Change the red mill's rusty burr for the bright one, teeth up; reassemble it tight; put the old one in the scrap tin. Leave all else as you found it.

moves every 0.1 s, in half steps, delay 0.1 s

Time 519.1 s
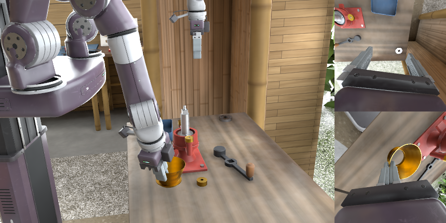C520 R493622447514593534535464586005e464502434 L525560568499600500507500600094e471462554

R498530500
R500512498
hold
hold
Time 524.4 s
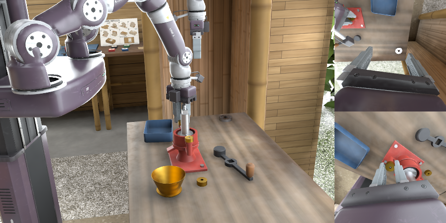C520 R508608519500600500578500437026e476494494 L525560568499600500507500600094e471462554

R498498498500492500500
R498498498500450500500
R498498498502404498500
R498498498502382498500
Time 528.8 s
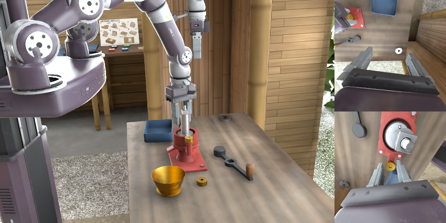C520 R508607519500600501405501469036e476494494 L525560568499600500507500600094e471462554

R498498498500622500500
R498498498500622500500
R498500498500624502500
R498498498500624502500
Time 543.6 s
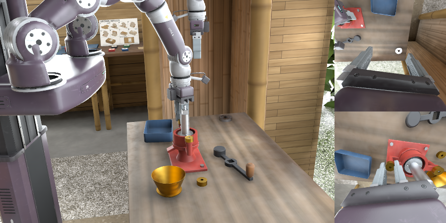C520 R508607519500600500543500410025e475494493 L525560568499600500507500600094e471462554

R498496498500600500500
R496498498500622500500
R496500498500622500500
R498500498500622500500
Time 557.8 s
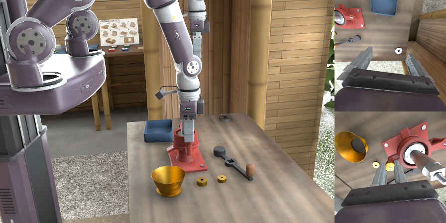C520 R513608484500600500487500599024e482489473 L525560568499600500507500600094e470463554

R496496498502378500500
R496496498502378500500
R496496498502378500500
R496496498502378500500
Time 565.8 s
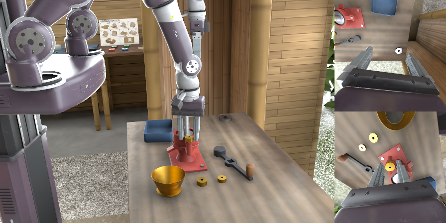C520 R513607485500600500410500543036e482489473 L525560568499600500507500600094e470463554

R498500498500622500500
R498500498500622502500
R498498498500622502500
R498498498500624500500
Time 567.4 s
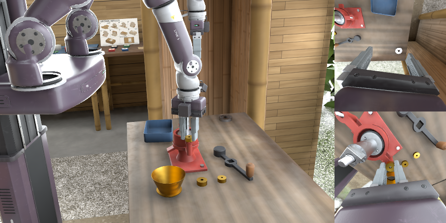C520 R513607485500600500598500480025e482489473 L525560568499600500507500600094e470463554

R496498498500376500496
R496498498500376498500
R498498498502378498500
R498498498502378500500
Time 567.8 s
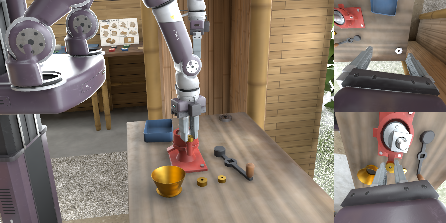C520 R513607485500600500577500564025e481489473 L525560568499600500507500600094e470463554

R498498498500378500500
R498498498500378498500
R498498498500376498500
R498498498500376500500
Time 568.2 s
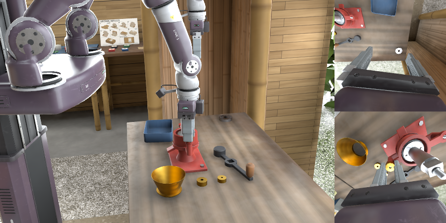C520 R513607484500600500498500600025e481489472 L525560568499600500507500600094e470463554

R498498500500378500500
R498498500502378500500
R498496500502376500500
R498496500502376500500
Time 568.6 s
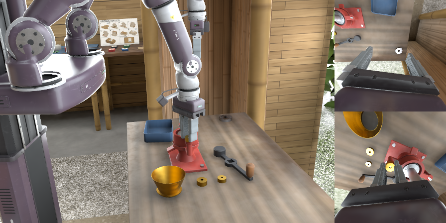C520 R513607484500600500428500569025e481489472 L525560568499600500507500600094e470463554

R498496500500376498500
R498496500502378498500
R498496500502378500500
R496496500502378500500
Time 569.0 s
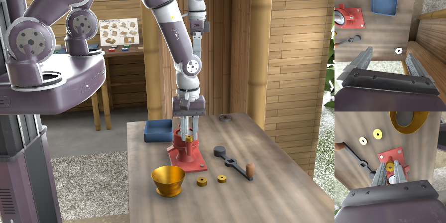C520 R513607484500600500401500487025e481489472 L525560568499600500507500600094e470463554

R496496500500378498500
R496496500500378500500
R496496500502376500500
R496496500502376500500
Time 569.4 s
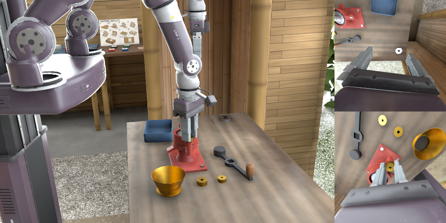C520 R513607484500600500449500414025e481489472 L525560568499600500507500600094e470463554

R496496500502386500500
R496496500502428500500
R496496500502472500500
hold
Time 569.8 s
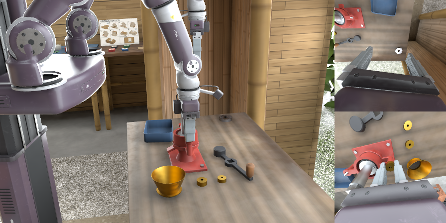C520 R513607484500600500513500401025e481489472 L525560568499600500507500600094e470463554

hold
R498498498500500500500
hold
hold
hold
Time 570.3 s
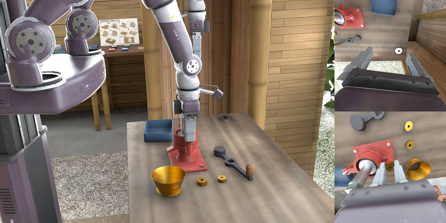C520 R513607484500600500513500401025e481489472 L525560568499600500507500600094e470463554

R496498500500552500511
R496496500500602500500
R496496498500622500500
R496498498500622500500
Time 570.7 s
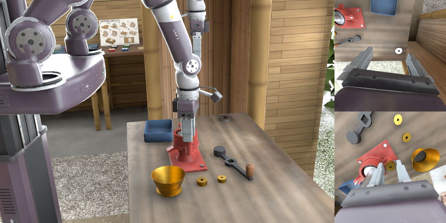C520 R513607485500600500467500406036e481489472 L525560568499600500507500600094e470463554

R498500498500622500500
R498500498500622502500
R498498498500622502500
R498498498500622500500
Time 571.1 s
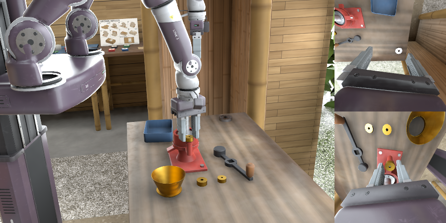C520 R513607484500600501406500467036e481489472 L525560568499600500507500600094e470463554

R498498498498622500500
R498500498498622500500
R498498500500624500500
R498498500500624500500
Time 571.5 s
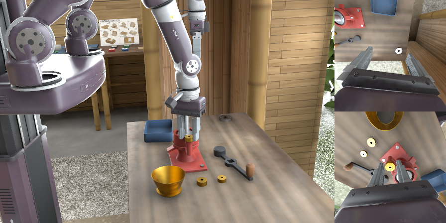C520 R513607485500600500422500562036e481489472 L525560568499600500507500600094e470463554

R498498498500622500500
R498500498500622500500
R498498498500622500500
R498498498500622500500
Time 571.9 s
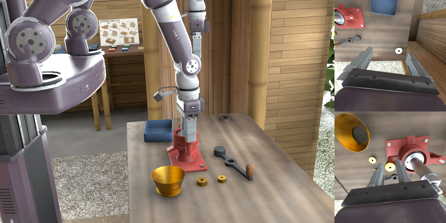C520 R513607484500600500500500600036e481489472 L525560568499600500507500600094e470463554

R498498500500624500500
R498500500500624500500
R498500498500622500500
R498498498500622500500
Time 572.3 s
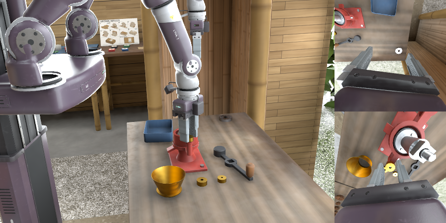C520 R513607485500600500578500562036e481490472 L525560568499600500507500600094e470463554

R498498498500622500500
R498498498500622500500
R498498498500622500500
R498498498500606500485
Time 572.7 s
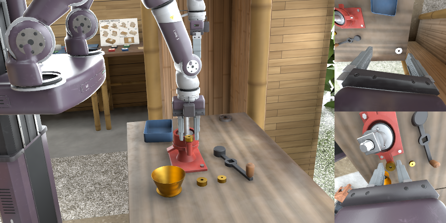C520 R513607484499600500598501478036e481490472 L525560568499600500507500600094e470463554

R498498500500524500500
R498498500500434498500
R496498500500386498500
R496498500500376500500
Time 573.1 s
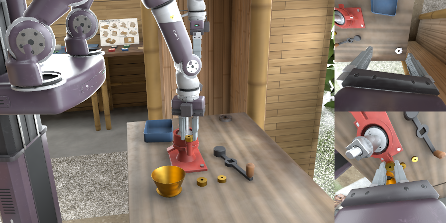C520 R513607484500600500600500490026e481489472 L525560568499600500507500600094e470463554

R496498500502376500494
R496498500502376500500
R496498498500376500500
R496498498500376500500
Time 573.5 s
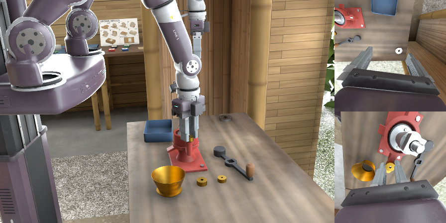C520 R513607484500600500569500572026e481489472 L525560568499600500507500600094e470463554

R496498500500378500500
R496498500502378500500
R496498500502378500500
R496498500500376500500
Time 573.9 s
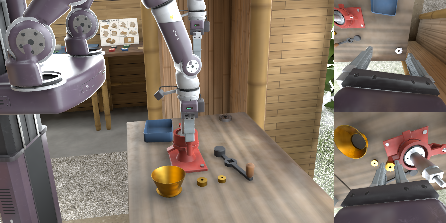C520 R513607484500600500476500597026e480489472 L525560568499600500507500600094e470463554

R496498500500376500500
R496496500502378500500
R496496500502378500500
R496496500500376500500
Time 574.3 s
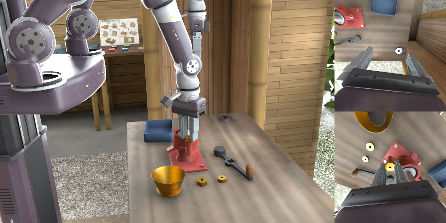C520 R513607484500600500409500542026e480489472 L526560568499600500507500600094e470463554

R496496500500376500500
R496496500502378500500
R496496500502378500500
R496496500502378500500
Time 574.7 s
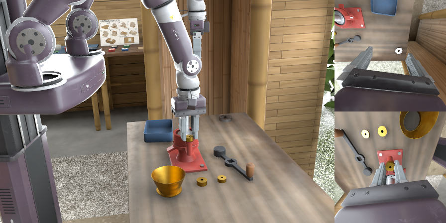C520 R513607484500600500411500455026e480490472 L525560568499600500507500600094e470463554

R496496500502378498500
R496496500502378498500
R496496500502376500500
R496496500500384500500
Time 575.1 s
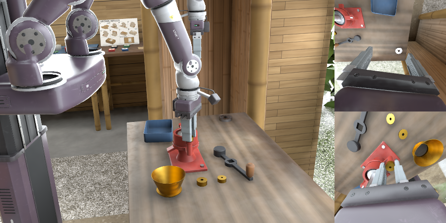C520 R513607484500600500480500402026e480490472 L525560568499600500507500600094e470463554

R496496500502426500500
hold
R496496500500496500500
hold
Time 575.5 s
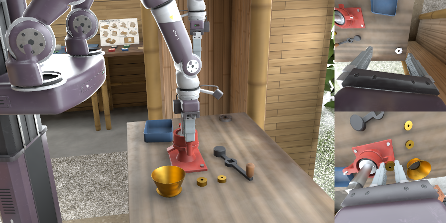C520 R513607484500600500513500401026e480490472 L525560568499600500507500600094e470463554

hold
R498498498500500500500
hold
hold
hold
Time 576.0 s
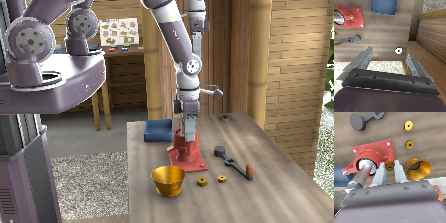C520 R513607484500600500513500401026e480490472 L525560568499600500507500600094e470463554

R496498500500552500510
R496496500500602500500
R498496498500622500500
R498498498500622500500
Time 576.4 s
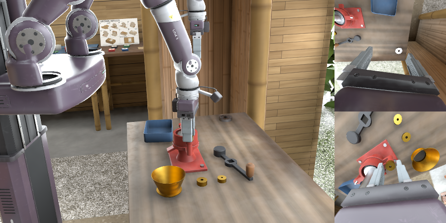C520 R513607485500600500456500410036e480489472 L525560568499600500507500600094e470463554

R498500498500622500500
R498500498500622500500
R498498498500622502500
R498498500500622502500
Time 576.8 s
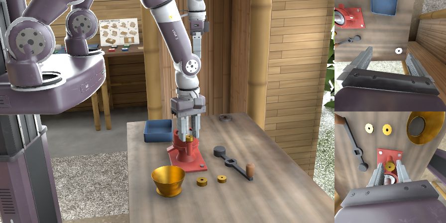C520 R513607484500600501403500477036e480489472 L525560568499600500507500600094e470463554

R498498500498624500500
R498498498498622500500
R498498498500622500500
R498498498500624500500
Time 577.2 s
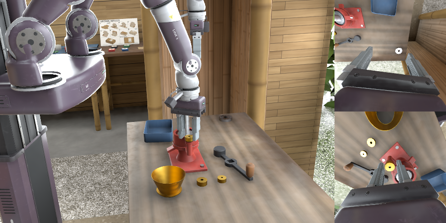C520 R513607485500600500422500562036e480489472 L525560568499600500507500600094e470463554

R498500498500624500500
R498500498500622500500
R498498500500622500500
R498498500500622500500
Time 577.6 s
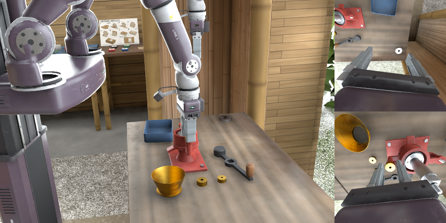C520 R513607484500600500489500599036e480490472 L525560568499600500507500600094e470463554

R498498498500622500500
R498498498500622500500
R498498498500622500500
R498498498500622500500
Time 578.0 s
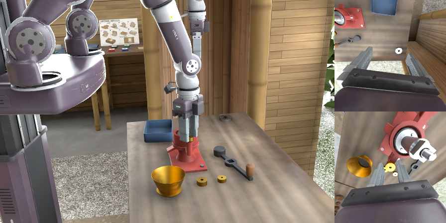C520 R513607485500600500578500563036e480490472 L525560568499600500507500600094e470463554

R498500498500624500500
R498500500500624500500
R498498500500622500500
R498498498500606500485
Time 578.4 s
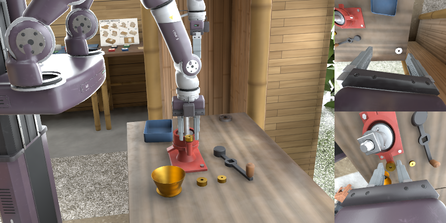C520 R513607485500600500597500478036e480490472 L525560568499600500507500600094e470463554

R498498498500522500500
R496498498500432500500
R496498498500386498500
R496498498502378500495
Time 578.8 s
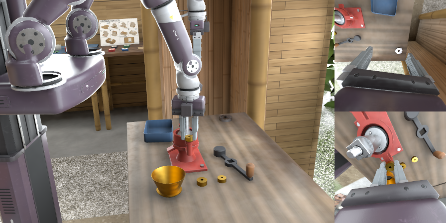C520 R513607484500600500600500502025e480490472 L525560568499600500507500600094e470463554

R496498498502378500500
R496498498500378500500
R496496498500378500500
R498496498502376500500
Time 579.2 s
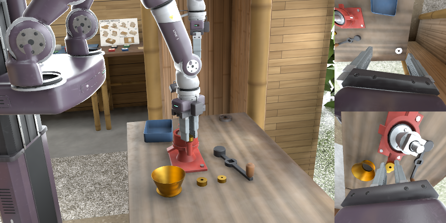C520 R513607484500600500569500572025e480490472 L525560568499600500507500600094e470463554

R498496500502376500500
R498496500502378498500
R498496500502378498500
R498496500500376498500
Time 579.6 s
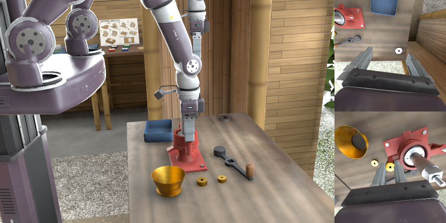C520 R513607484500600500487500599025e480490472 L525560568499600500507500600094e470463554

R498496500500376500500
R498496500502378500500
R496496500502378500500
R496496500502378500500
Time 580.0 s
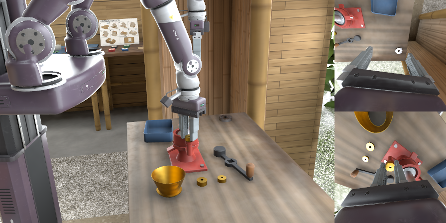C520 R513607484500600500409500541025e480490472 L525560568499600500507500600094e470463554

R496496500500378500500
R496494500502378498500
R496494500502376500500
R496494500500378500500
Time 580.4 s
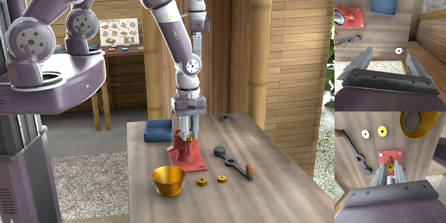C520 R513607484500600500406500465025e480490472 L526560568499600500507500600094e470463554

R496494500500378498500
R496496498502378500500
R498498498502378500500
R498498500502384500500
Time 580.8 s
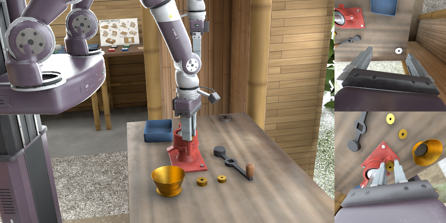C520 R513606484500600500479500402025e480489472 L525560568499600500507500600094e470463554

R498498500500426500500
R498498498500472500500
hold
hold
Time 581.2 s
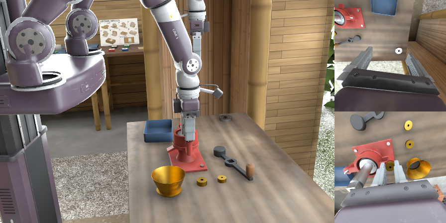C520 R513606484499600500513500401025e480489472 L525560568499600500507500600094e470463554

R498488498
R498476498500504498500
R500468494500518500500
R504472484500534500500
